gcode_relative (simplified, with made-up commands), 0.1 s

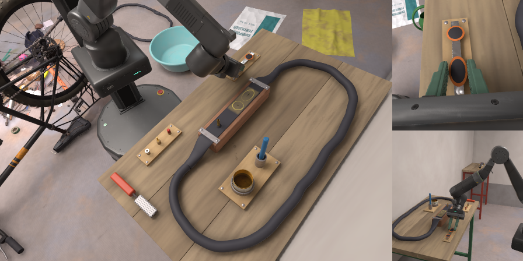R 502 328 829, -17 72 -67, 97 23 0, 27. Camera 995 -108 1462, -48 23 -84, 57 82 -11

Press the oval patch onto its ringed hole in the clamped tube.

G91 G1 X0.0 Y0.0 Z0.0 A0.0 B0.0 C0.0 S23.8
